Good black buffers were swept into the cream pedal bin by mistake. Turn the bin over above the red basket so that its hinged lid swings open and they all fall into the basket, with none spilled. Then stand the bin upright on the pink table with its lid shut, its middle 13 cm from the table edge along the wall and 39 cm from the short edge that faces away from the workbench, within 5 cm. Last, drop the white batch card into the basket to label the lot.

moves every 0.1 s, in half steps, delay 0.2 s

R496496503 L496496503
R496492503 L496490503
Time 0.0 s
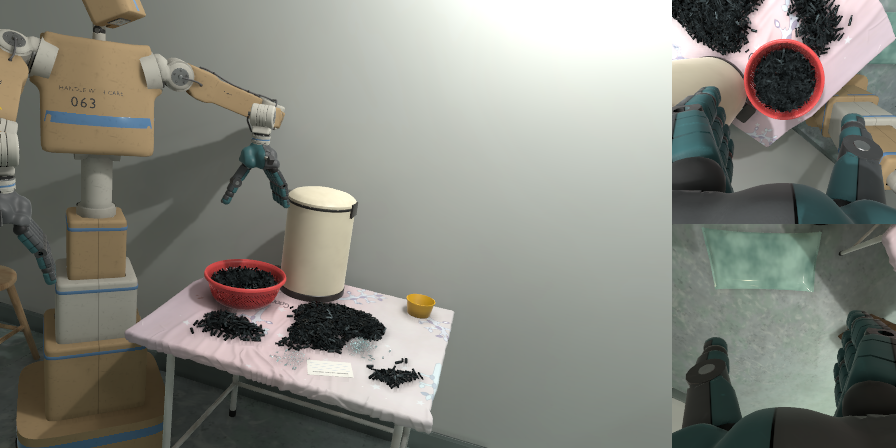C516 R330629527499600501588500547156t500404681i543593684m514593684r486593684l457593684e285568596 L445608678499600501412500453156t500597680i543407683m514407683r486407683l457407683e439546760

R496478503e509470495 L498476504e498498490
R496462503e509452495 L498460504e497484492
R497448501e509442495 L498448504e500472491
R496446503e507446494 L496446503e502466492
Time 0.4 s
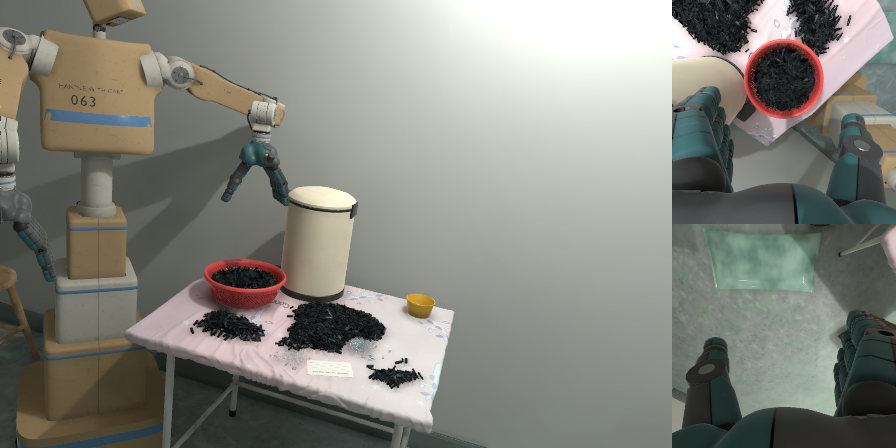C516 R330628527499600501588500547156t500404681i543593684m514593684r486593684l457593684e285567596 L445606678499600501412500453156t500597680i543407683m514407683r486407683l457407683e440544760

R496450503e507448494 L496450503e502470492
R496460503e509450495 L498456504e497480492
R496460503e509448495 L498458504e497480492
R496462503e509448495 L496462503e495488491
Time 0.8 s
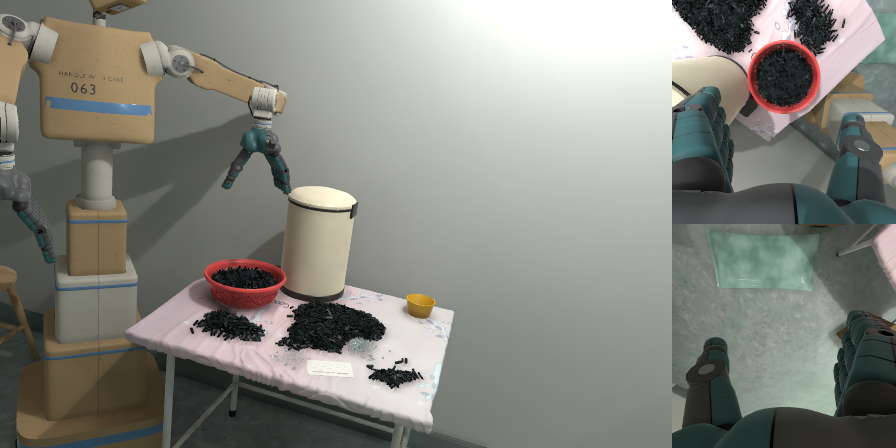C516 R330616527499600501588500547156t500404681i543593684m514593684r486593684l457593684e285557595 L445595678499600501412500453156t500597680i543407683m514407683r486407683l457407683e440533760

R496474503e510454498 L496474503e492504489
hold
hold
R496498503
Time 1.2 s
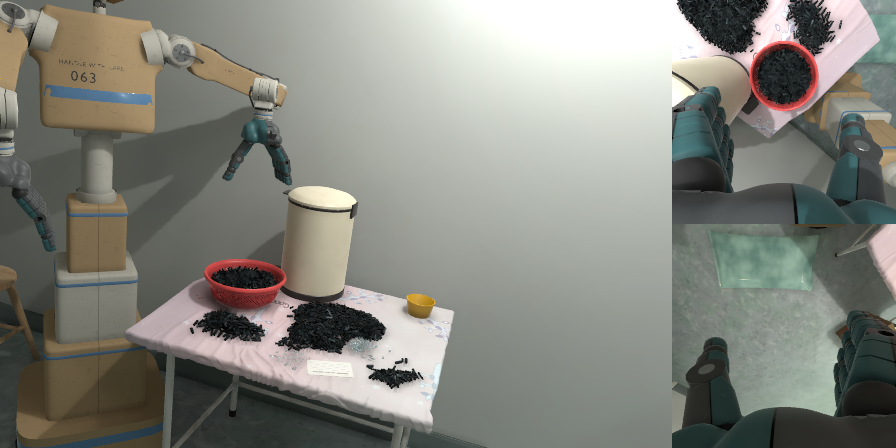C516 R330610527499600501588500547156t500404681i543593684m514593684r486593684l457593684e285549596 L445589678499600501412500453156t500597680i543407683m514407683r486407683l457407683e439527760

hold
hold
L497520492488492507500t500494500i500506500m500506500r500506500l500506500
L498546481478482514500t500489500i500511500m500511500r500511500l500511500
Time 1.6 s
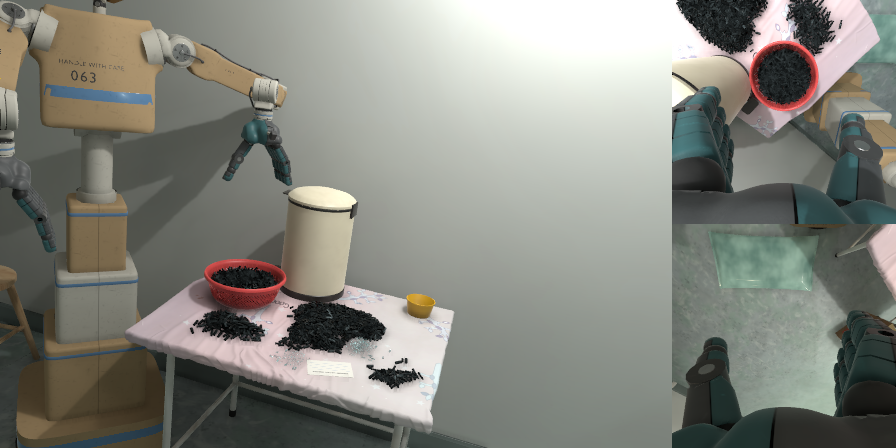C516 R331610527499600501588500547156t500404681i543593684m514593684r486593684l457593684e285549596 L445589678499600501412500453156t500597680i543407683m514407683r486407683l457407683e439527760

L499554479474478517500t500488500i500512500m500512500r500512500l500512500
L499552479473478516500t500490500i500511500m500511500r500511500l500511500
L498550481473478516500t500490499i500511500m500511500r500511500l500511500
L495548482472476513500t500490500i500511500m500511500r500511500l500511500
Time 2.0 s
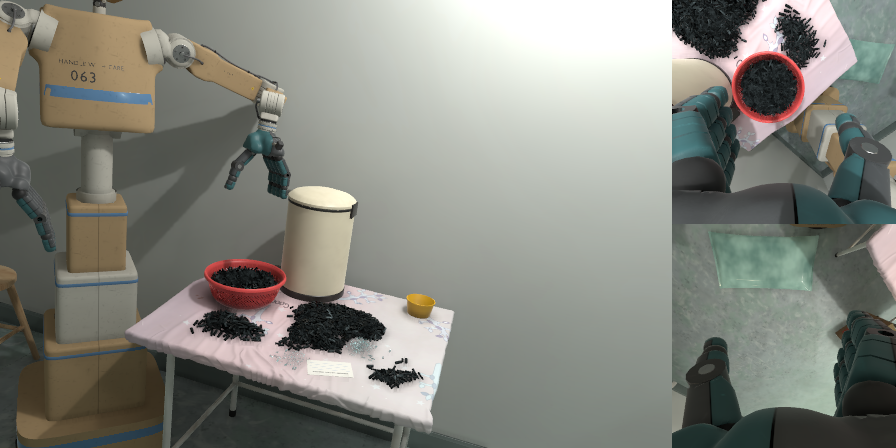C516 R330610527499600501588500547156t500404681i543593684m514593684r486593684l457593684e285549596 L445599674489598486419483444143t500587681i543418684m514418684r486418684l457418684e436530764

L494546484473476511500t500490500i500511500m500511500r500511500l500511500
L495544487473476511500t500490500i500511500m500511500r500511500l500511500
L496544489473474511500t500490500i500511500m500511500r500511500l500511500
L494542493473474510500t500490500i500511500m500511500r500511500l500511500
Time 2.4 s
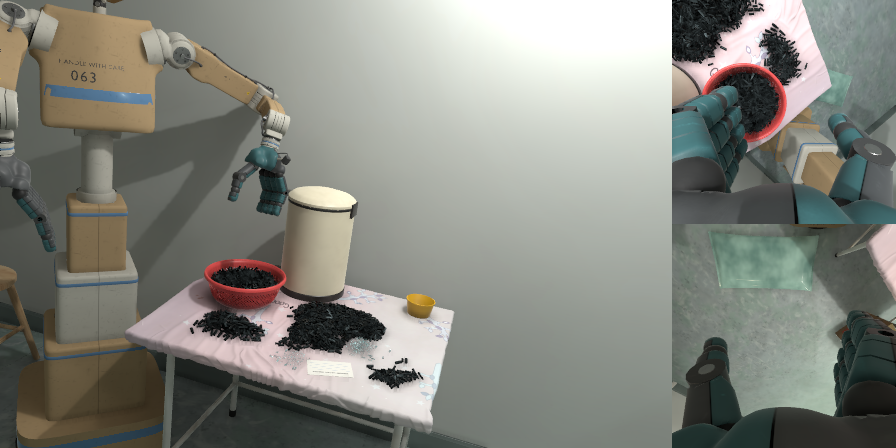C516 R330610527499600501588500547156t500404681i543593684m514593684r486593684l457593684e285549596 L444610669483592464432463436120t500576681i543431684m514431684r486431684l457431684e430535770

L494538495474474508500t500490500i500511500m500511500r500511500l500511500
L493536497474472508500t500490500i500511500m500511500r500511500l500511500
L491534500474472508500t500490500i500511500m500511500r500511500l500511500
L492530503475472506500t500490500i500511500m500511500r500511500l500511500
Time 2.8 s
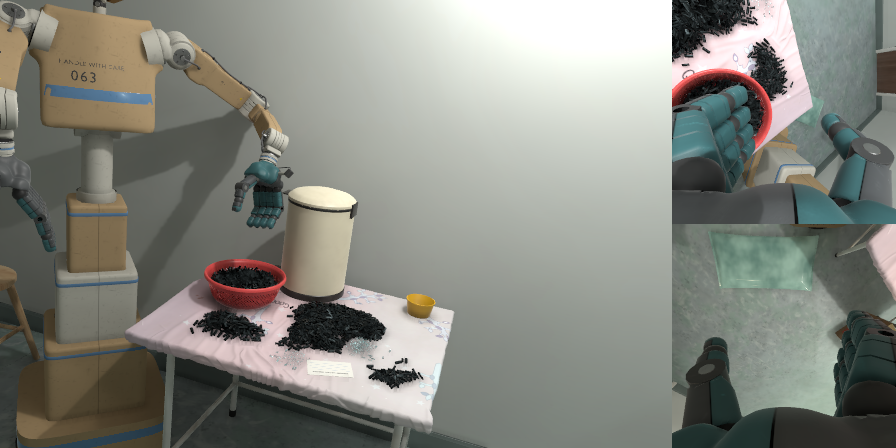C516 R330610527499600501588500547156t500404681i543593684m514593684r486593684l457593684e285549596 L444619667485583446447447434100t500567681i543442684m514442684r486442684l457442684e422542776

L492528507476470504500t500490500i500510500m500510500r500510500l500510500
L491526509476470504500t500490500i500505500m500505500r500505500l500505500
L491522514479468503500t500489500i500504500m500504500r500504500l500504500
L492518518481468502500t500494500i500501500m500501500r500501500l500501500
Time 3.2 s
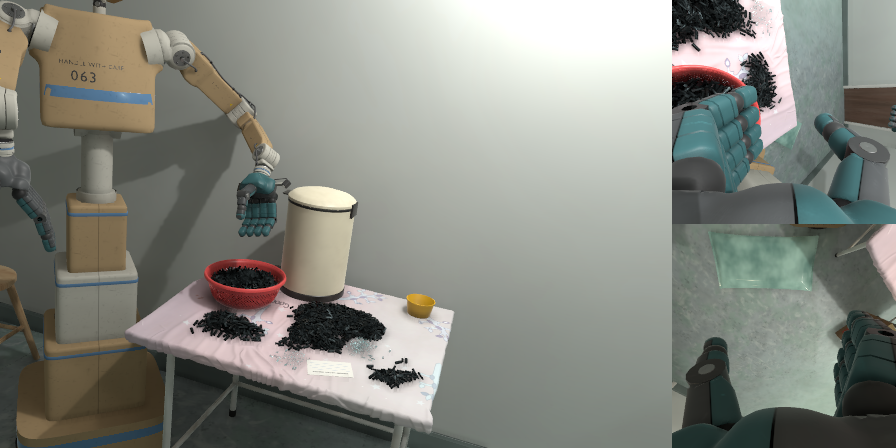C516 R330610527499600501588500547156t500404681i543593684m514593684r486593684l457593684e285549596 L443626666494570429464432436077t500557681i543455684m514455684r486455684l457455684e410550782

L490516522481468502500t500495499i500505499m500505499r500505499l500505499
L490512526481466502500t500498499i500502499m500502499r500502499l500502499
L492510532484466501500i500501500m500501500r500501500l500501500
L495506535487466500500t500490499i500503500m500503500r500503500l500503500
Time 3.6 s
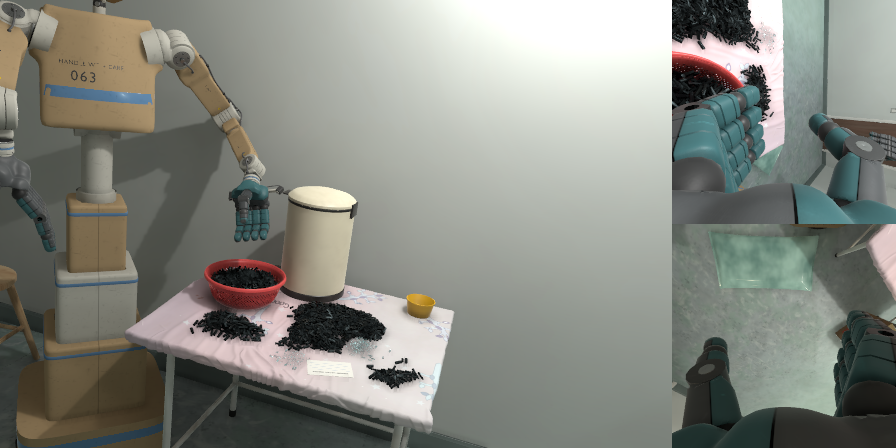C516 R330610527499600501588500547156t500404681i543593684m514593684r486593684l457593684e285548596 L442631670513557419483421441064t500549681i543459684m514459684r486459684l457459684e395556786

L496504536486464502500t500498500i500499500m500499500r500499500l500499500
L498502537487466500500t500496500i500501500m500501500r500501500l500501500
L499500530491474500500t500500501i500498500m500498500r500498500l500498500
L500500524495482502500
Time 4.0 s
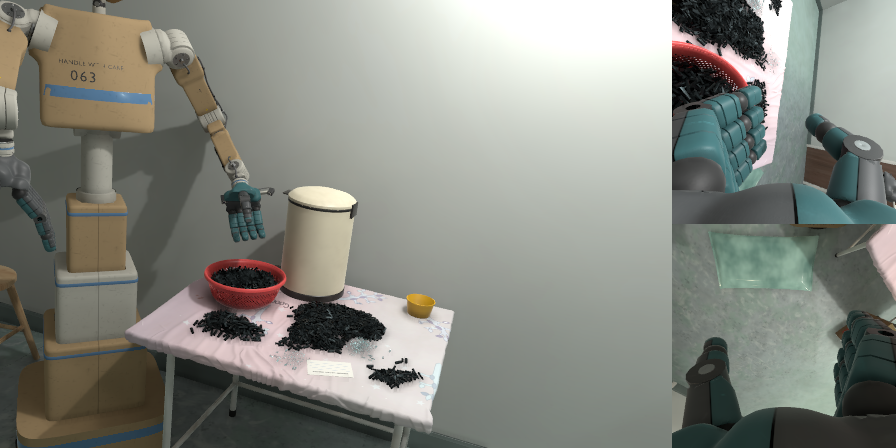C516 R330610527499600501588500547156t500404681i543593684m514593684r486593684l457593684e285548596 L442633678534549420499415448058t500544680i543460683m514460683r486460683l457460683e380560790

L500500520496484500500
L500500520496486500500
L499498522496484500500t500500499
L500500524496482500500
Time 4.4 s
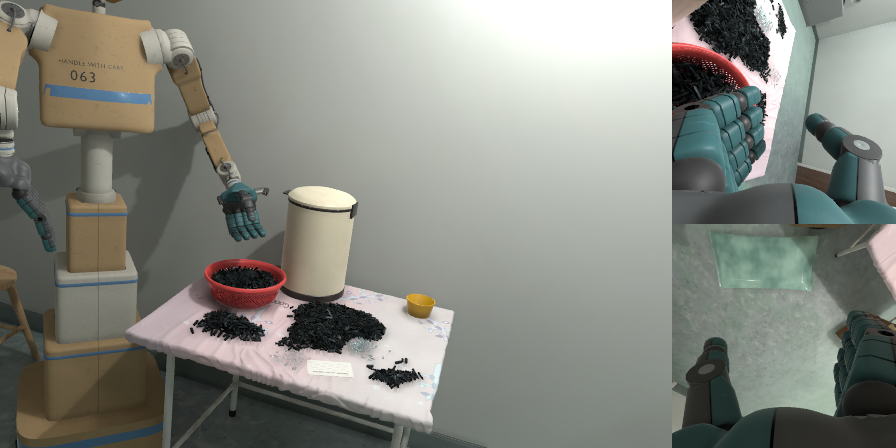C516 R331610527499600501588500547156t500404681i543593684m514593684r486593684l457593684e286548596 L442633682546545424507412452060t500545681i543459683m514459683r486459683l457459683e371561791

L499500526497480501500
L501498527496478503500
L503498532495474502500
L503498541495468502500
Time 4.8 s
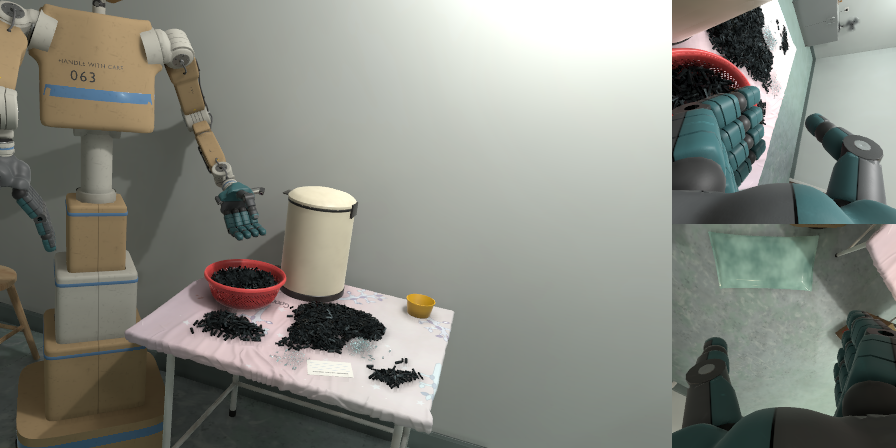C516 R330610527499600501588500547156t500404681i543593684m514593684r486593684l457593684e286548596 L443633687554543428512411456059t500544680i543459683m514459683r486459683l457459683e365561791

L504498548493464501500
L504498548493462501500
L503496546493462501500
L503496546493464501500
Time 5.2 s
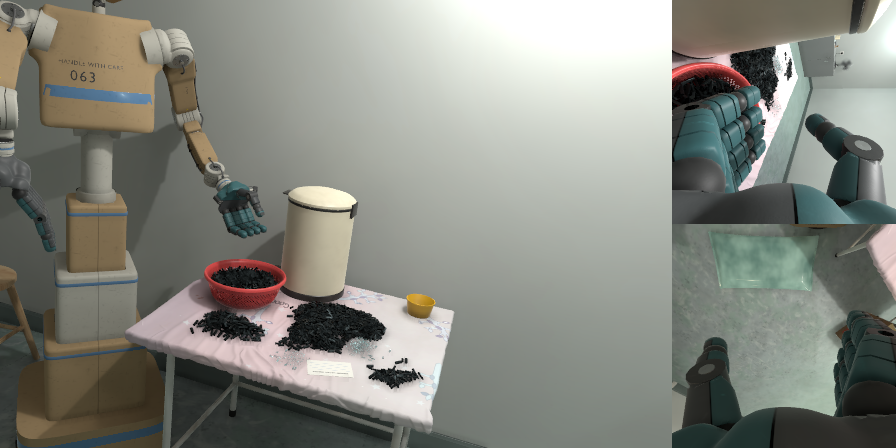C516 R330610527499600501588500547156t500404681i543593684m514593684r486593684l457593684e286548595 L445633695569542440524410464060t500544680i543459683m514459683r486459683l457459683e356562790

L503496546496464500500
L503494546496462500500
L500494547495462502500
L500494547495462502500
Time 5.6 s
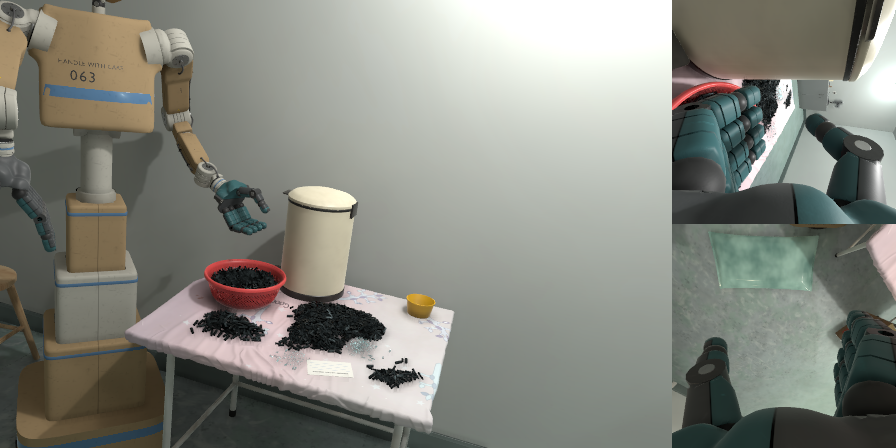C516 R330610527499600501588500547156t500404681i543593684m514593684r486593684l457593684e286548595 L446632707584540462534409478060t500544680i543459683m514459683r486459683l457459683e347564787

L501494545497462501500
L499494544497462501500
L497492545497462501500
L497492545497462501500
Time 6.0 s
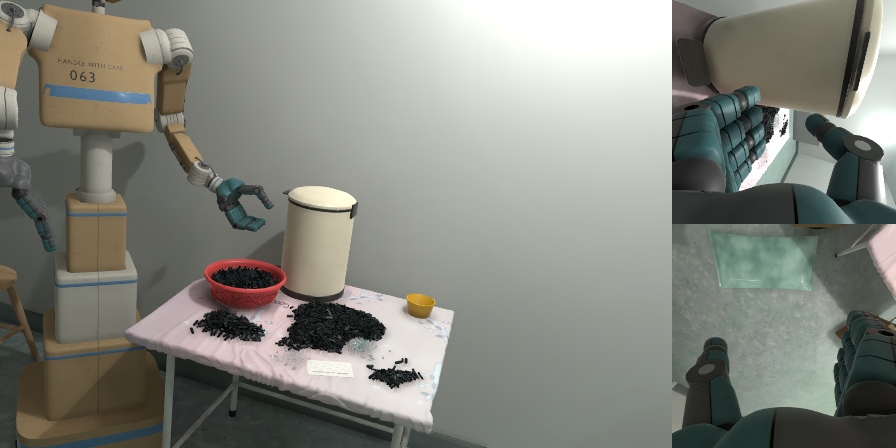C516 R330610527499600501588500547156t500404681i543593684m514593684r486593684l457593684e286548595 L447632716590541483539409490060t500544680i543459683m514459683r486459683l457459683e341566783

L496492542497460501500
L494492541497462501500
L492492532499472502500
L496494514
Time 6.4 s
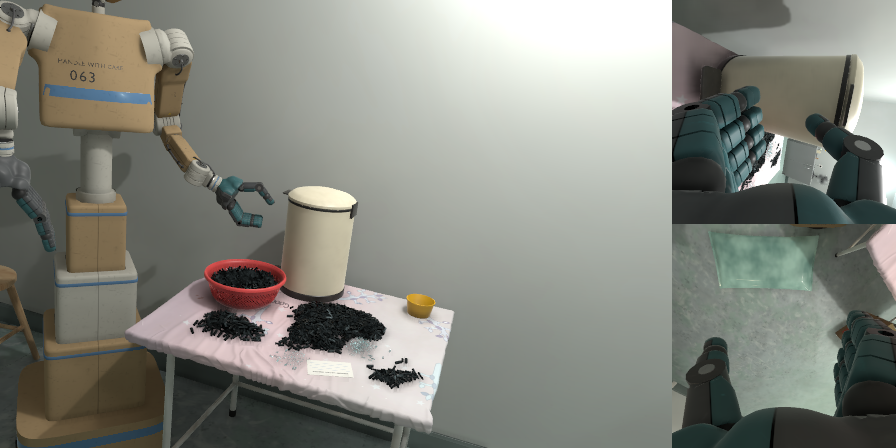C516 R330610527499600501588500547156t500404681i543593684m514593684r486593684l457593684e286548596 L446631728590542511542409505060t500544680i543459683m514459683r486459683l457459683e339569779

L498496504501496498500
hold
hold
L513494500
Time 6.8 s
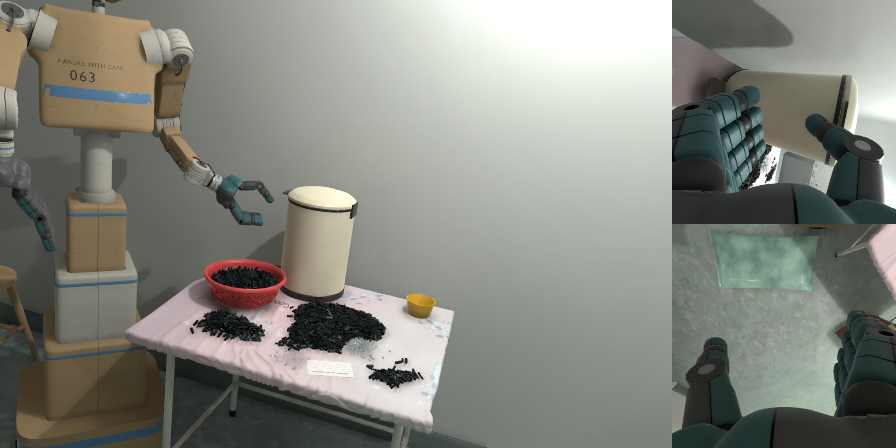C516 R330610527499600501588500547156t500404681i543593684m514593684r486593684l457593684e286548596 L446630731588543520542410509060t500544680i543459683m514459683r486459683l457459683e339570777

L538492500
L549488499500498500500
L548484496
L537480495
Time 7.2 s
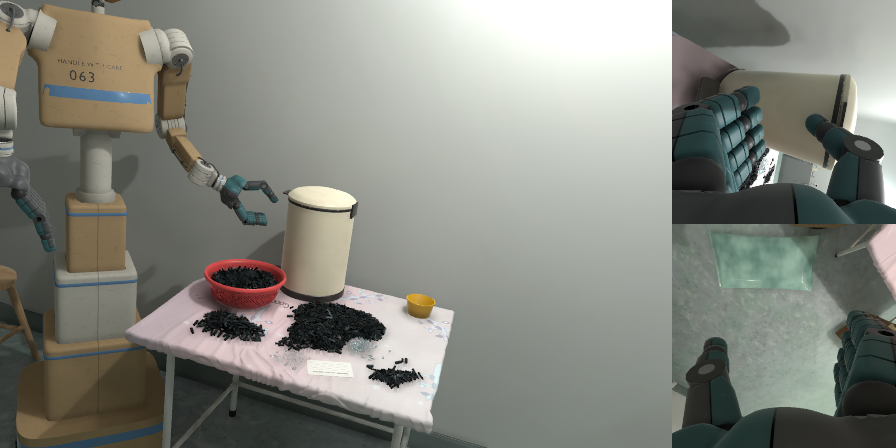C516 R330610527499600501588500547156t500404681i543593684m514593684r486593684l457593684e286548596 L451629731588542520541409509060t500544680i543459683m514459683r486459683l457459683e344571778

L527472495500498500500
L515462496
L506454496
L509448495t500502501
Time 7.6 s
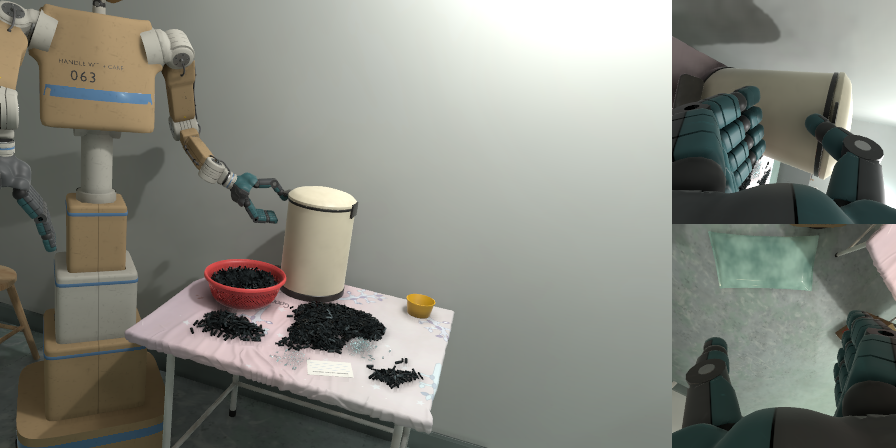C516 R331610527499600501588500547156t500404681i543593684m514593684r486593684l457593684e286548596 L459625730588543521541410510059t500543680i543459683m514459683r486459683l457459683e356571780

L511444494
L517438492
L525434490501498503500t500503501
L533428487501496503500
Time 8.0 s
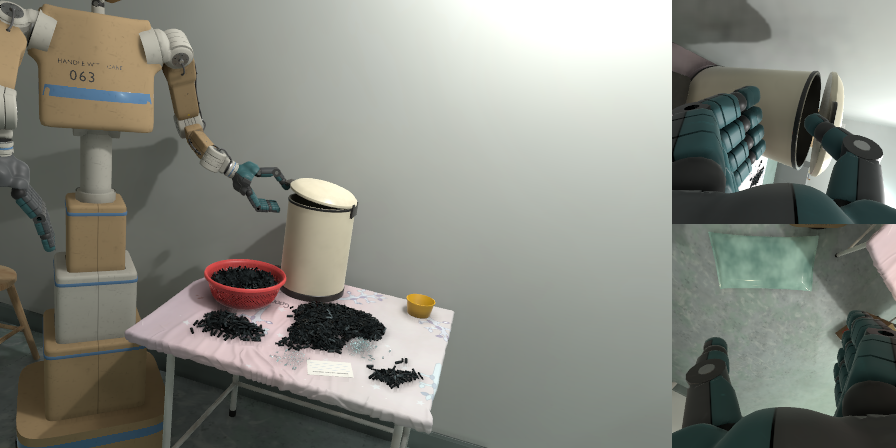C516 R330610527499600501588500547156t500404681i543593684m514593684r486593684l457593684e286548595 L460614729588542521541409510058t500543680i543459683m514459683r486459683l457459683e361568784

L540424481500494504500t500503501
L549422475499492506500
L557420472499490506500
L564422466498488510500
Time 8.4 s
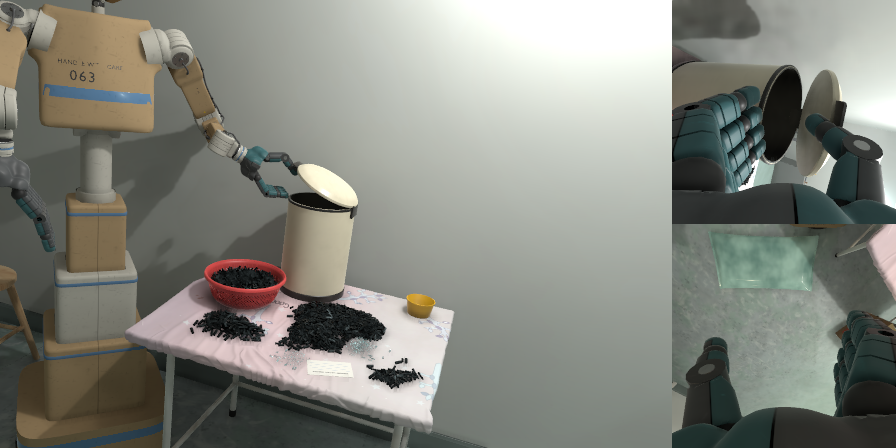C516 R330610527499600501588500547156t500404681i543593684m514593684r486593684l457593684e286548595 L466601726587543523542410512060t500544680i543459683m514459683r486459683l457459683e379563787

L570428460496488514500
L577436454495488515500
L583444450495488515500
L584454449494488517500
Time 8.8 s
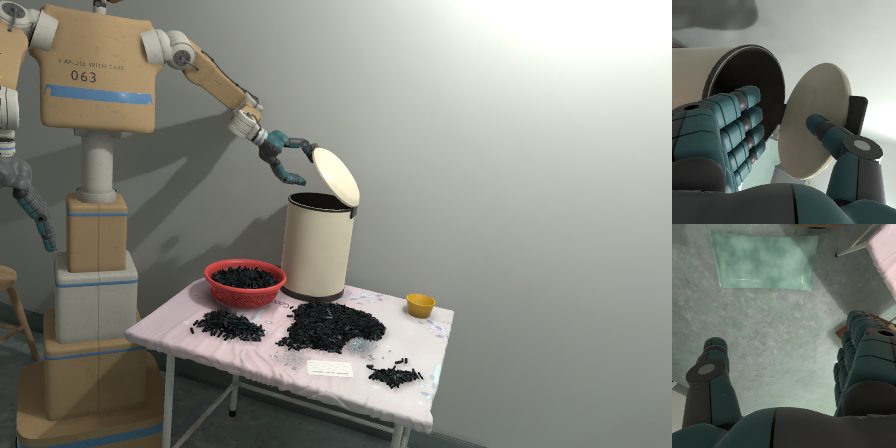C516 R331610527499600501588500547156t500404681i543593684m514593684r486593684l457593684e286548596 L482585717581551529548414518061t500545681i543459683m514459683r486459683l457459683e415545781

L583466450492488518500
L578478451492492516500t500500499
L573488452493494514500
L556496460491494515500
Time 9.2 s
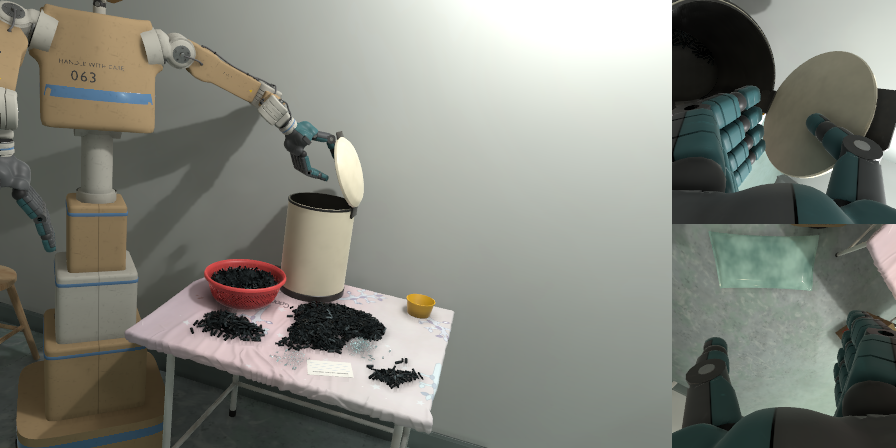C516 R330610527499600501588500547156t500404681i543593684m514593684r486593684l457593684e285549596 L501577706570563534557422527061t500545681i543459683m514459683r486459683l457459683e434532766

L536500470487494518500
L499504493487496518500t500499500
L457510515490498517500
L434514529491498514500
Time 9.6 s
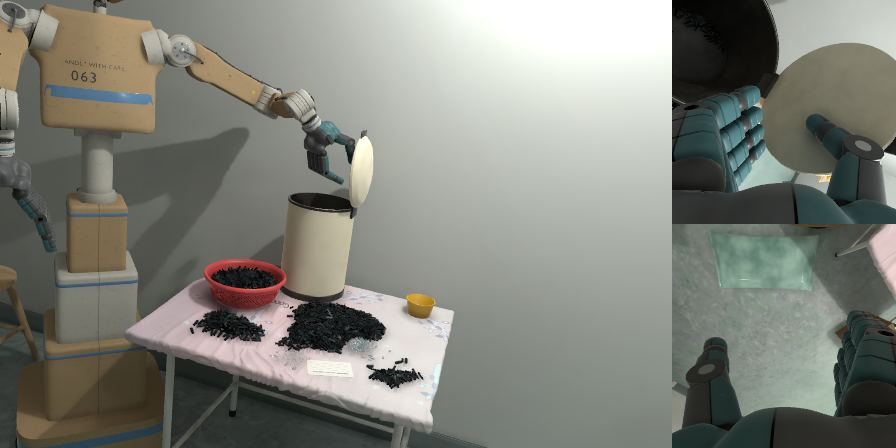C516 R331610527499600501588500547156t500404681i543593684m514593684r486593684l457593684e285549596 L512577698560573533564431534060t500545680i543459683m514459683r486459683l457459683e440535752

L426516531492498512500
L424520531492498512500
L420526529491498514500
L420532524491498514500
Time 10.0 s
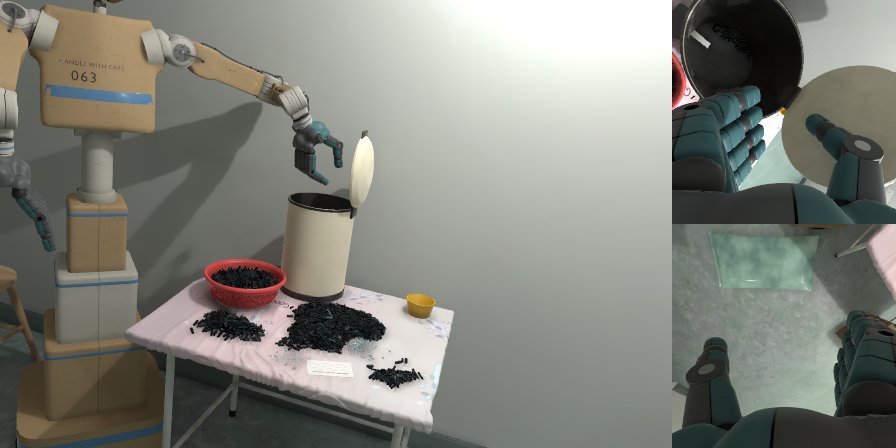C516 R330610527499600501588500547156t500404681i543593684m514593684r486593684l457593684e285549596 L499582703550582529571442540060t500544680i543459683m514459683r486459683l457459683e440524761

L419538522493498514500
L429552511492496516500i500501500m500501500r500501500l500501500
L442568497491494515500
L461580488492494512500t500498500
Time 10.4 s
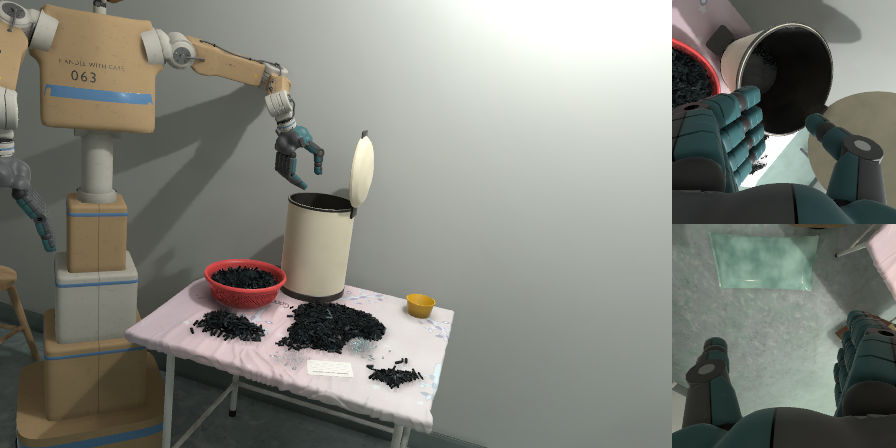C516 R330610527499600501588500547156t500404681i543593684m514593684r486593684l457593684e285549596 L484589706543587525575450544060t500544680i543459683m514459683r486459683l457459683e438513769

L474582490496496509500t500491499i500503500m500503500r500503500l500503500
L483578494497498507500t500495500i500505500m500505500r500505500l500505500
L490572498496498505500t500495500i500505500m500505500r500505500l500505500
L495568502496500503500t500492500i500509500m500509500r500509500l500509500
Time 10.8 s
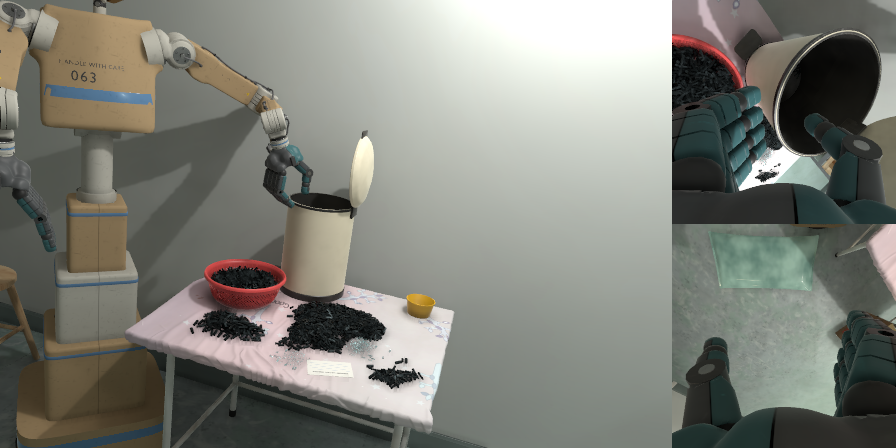C516 R331610527499600501588500547156t500404681i543593684m514593684r486593684l457593684e285549596 L474609704533592522577461550055t500541680i543460683m514460683r486460683l457460683e430536769

L496560503
L496554503497500501500t500496500i500505500m500505500r500505500l500505500
L497548501t500496500i500505500m500505500r500505500l500505500
L497530501t500496500i500505500m500505500r500505500l500505500
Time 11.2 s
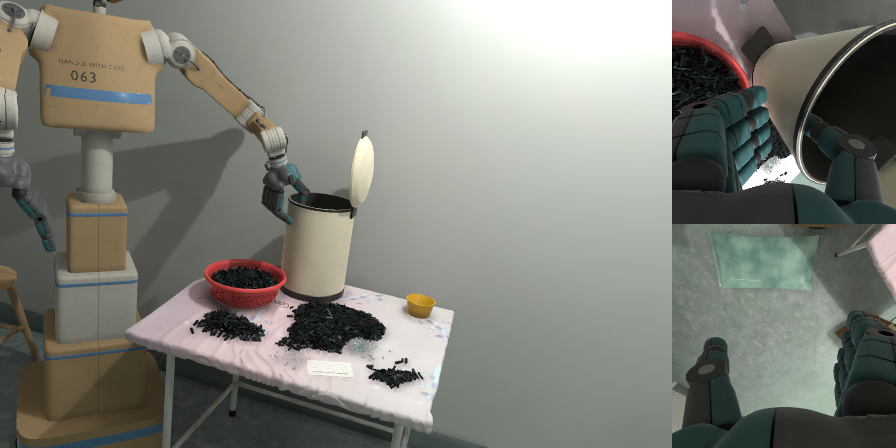C516 R330610527499600501588500547156t500404681i543593684m514593684r486593684l457593684e285549596 L474624704530593520578464551040t500535680i543469683m514469683r486469683l457469683e422551767

L497510501
L497498501500500500500t500496500i500505500m500505500r500505500l500505500
Lt500496500i500505500m500505500r500505500l500505500
Li500505500m500505500r500505500l500505500
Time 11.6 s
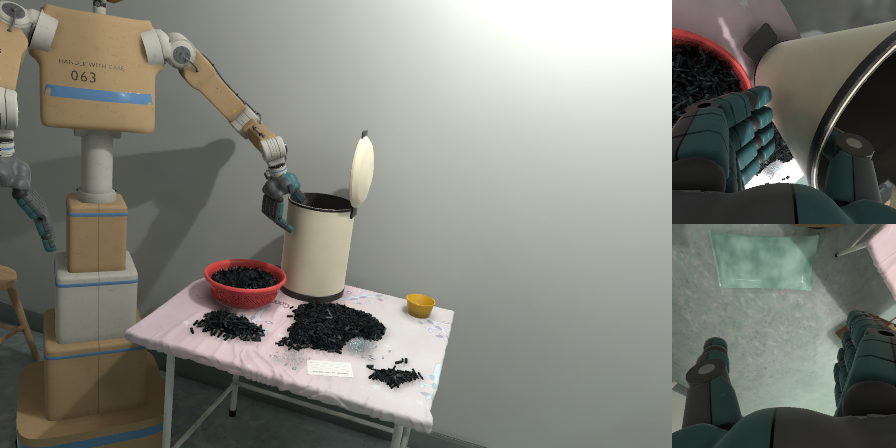C516 R330610527499600501588500547156t500404681i543593684m514593684r486593684l457593684e285549596 L474630704530593520578464551031t500531680i543474683m514474683r486474683l457474683e418557765

Lt500496500i500505500m500505500r500505500l500505500
L496494503i500505500m500505500r500505500l500505500
L496492503t500497500i500505500m500505500r500505500l500505500
L496492503t500497501i500505500m500505500r500505500l500505500
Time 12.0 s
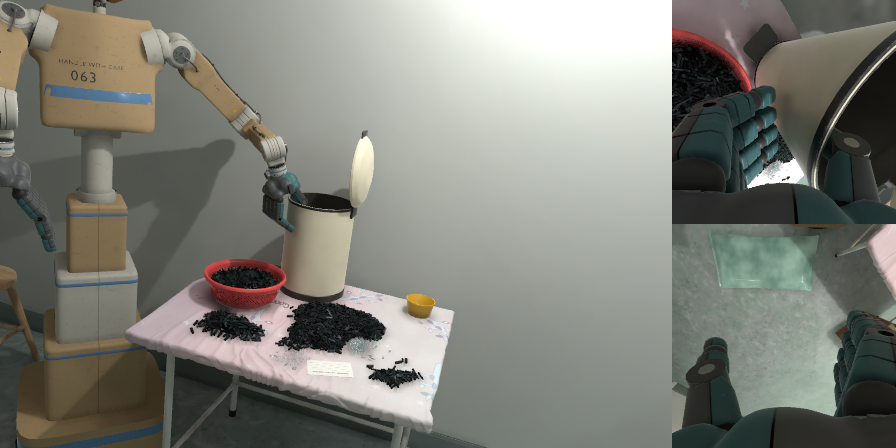C516 R330610527499600501588500547156t500404681i543593684m514593684r486593684l457593684e285549596 L474630704530593520578464551023t500528680i543479683m514479683r486479683l457479683e418557765

Lt500497501i500505500m500505500r500505500l500505500
Lt500496500i500505500m500505500r500505500l500505500
Lt500495500i500505500m500505500r500505500l500505500
Lt500495500i500505500m500505500r500505500l500505500
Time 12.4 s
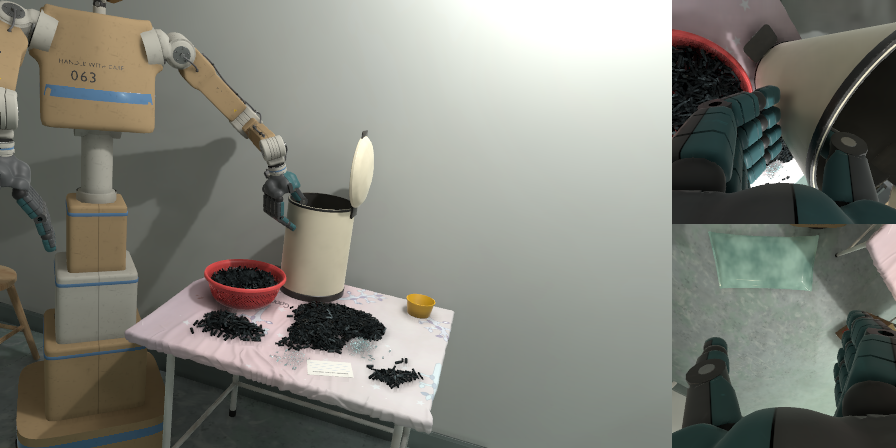C516 R330610527499600501588500547156t500404681i543593684m514593684r486593684l457593684e285549596 L474630704530593520578464551013t500525680i543486683m514486683r486486683l457486683e418557765

Lt500495500i500505500m500505500r500505500l500505500
Lt500495500m500501500r500501500
Lt500499500i500501500l500501500
Lt500492496i500503498m500503498r500503498l500503498
Lt500483493i500507497m500507497r500507497l500507497
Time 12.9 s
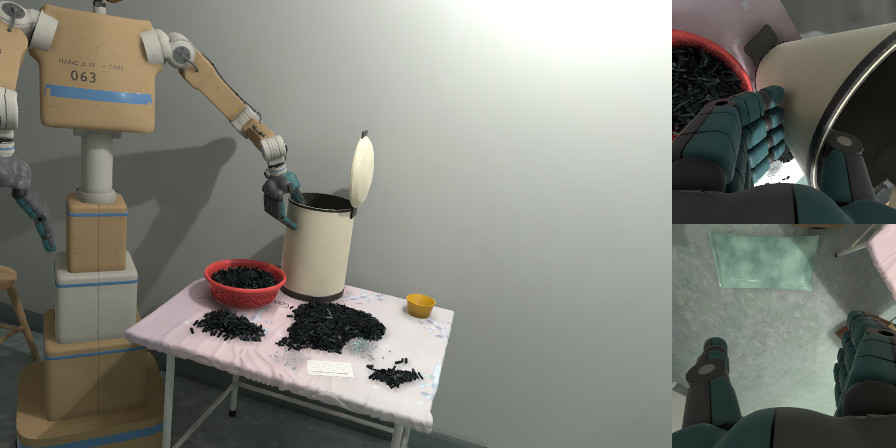C516 R330610527499600501588500547156t500404681i543593684m514593684r486593684l457593684e285549596 L474630704530593520578464551003t500519680i543490684m514490684r486490684l457490684e418557765

Lt500477488i500510495m500511495r500511495l500510495
Lt500479490
Lt500479490i500510496l500510496
L497492501502500496500
L496490500508500488500
L494490499511500481500
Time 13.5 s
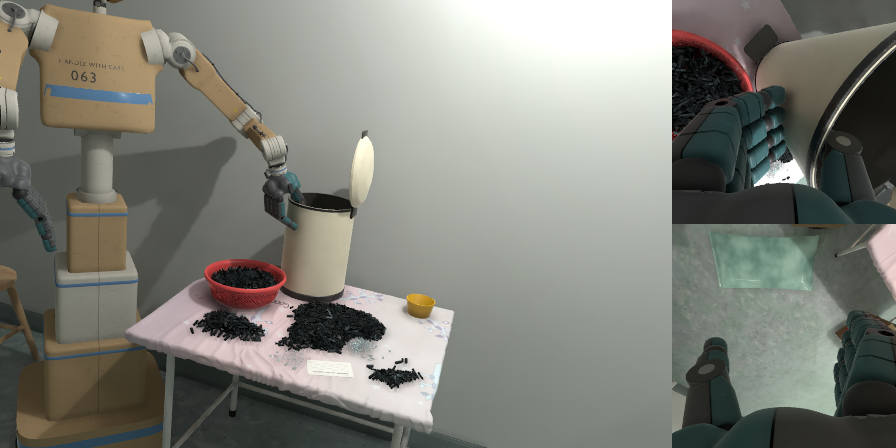C516 R331610527499600501588500547156t500404681i543593684m514593684r486593684l457593684e285549596 L474630704529594520578465551000t500517679i543492683m514492683r486492683l457492683e419556765

L494488499512500479500
L496486498511500481500
L499482497513500482500
L507478494512500484500
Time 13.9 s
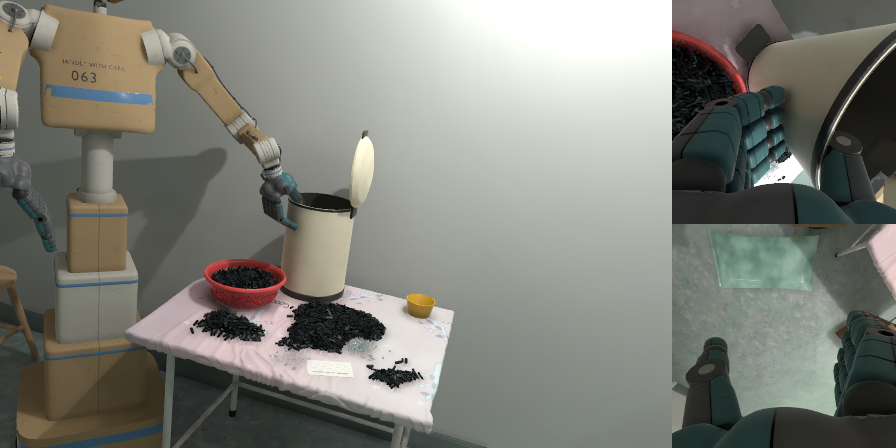C516 R331610527499600501588500547156t500404681i543593684m514593684r486593684l457593684e285549596 L474630704538589525575455549001t500518680i543491683m514491683r486491683l457491683e413563763

L518474491510498483500
L529468489510496483500
L533466491
L536466493510498483500
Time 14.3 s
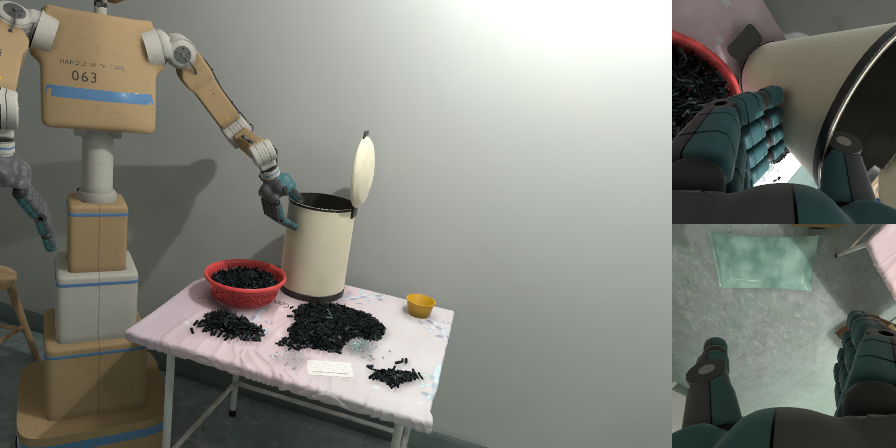C516 R330610527499600501588500547156t500404681i543593684m514593684r486593684l457593684e285549596 L475629703541586529572450548003t500518680i543489684m514489684r486489684l457489684e412566759

L534456489511498481500
L536452488512498479500
L535452486510498478500
L535452487511496476500
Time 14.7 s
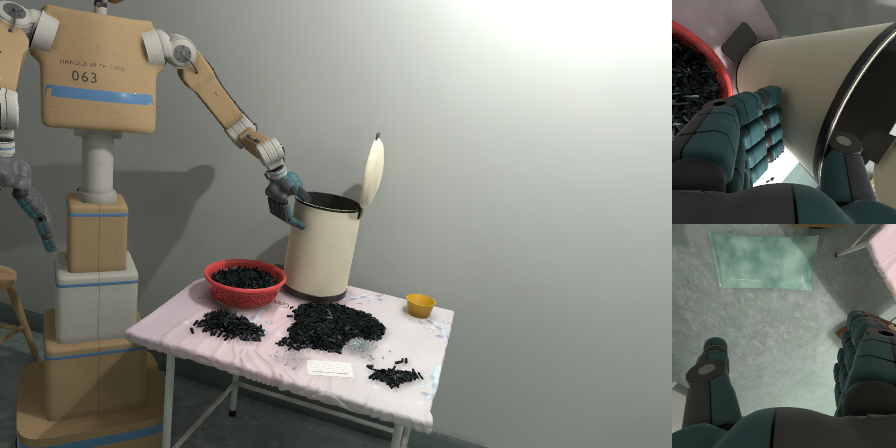C516 R331610527499600501588500547156t500404681i543593684m514593684r486593684l457593684e285549596 L481626701541586532570449550005t500518680i543487685m514487685r486487685l457487685e417565754

L528452487513496477500
L520462485513496482500
L524464482512496484500
L534462483513494482500
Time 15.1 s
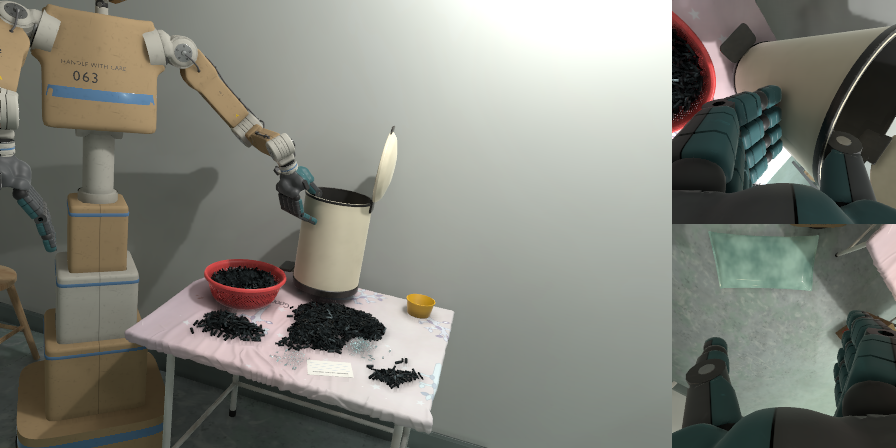C516 R331610527499600501588500547156t500404681i543593684m514593684r486593684l457593684e284549596 L490620698542584534566446552006t500518680i543486685m514486685r486486685l457487685e422561750

L543458483511494481500
L536464475509494485500
L530470470508492488500
L535462468508488488500
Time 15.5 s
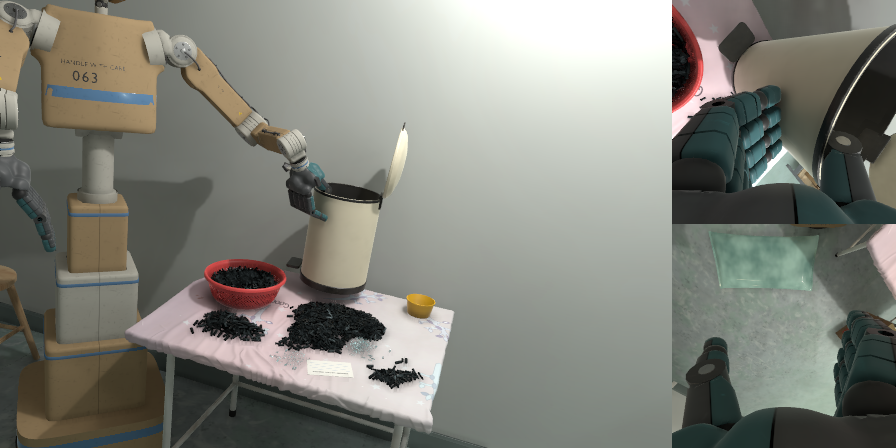C516 R331610527499600501588500547156t500404681i543593684m514593684r486593684l457593684e284549596 L499614695540584537564445554006t500518680i543486685m514486685r486486685l457486685e428558742

L546454468509484485500
L543454460509482485500
L529464447508480488500
L520464443505478489500
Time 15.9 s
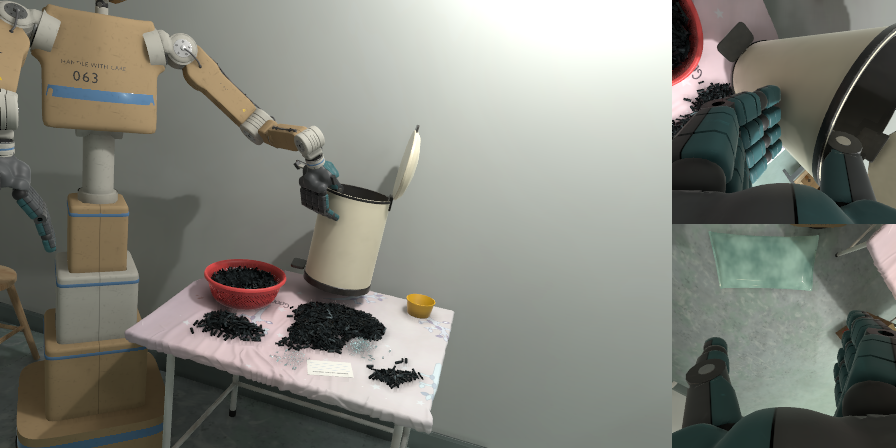C516 R331610527499600501588500547156t500404681i543593684m514593684r486593684l457593684e284550596 L507612689534586538561450561007t500518680i543485685m514485685r486485685l457485685e434554729

L515458445502472490500
L504456453502468490500
L491462458504468491500
L479468459503468493500
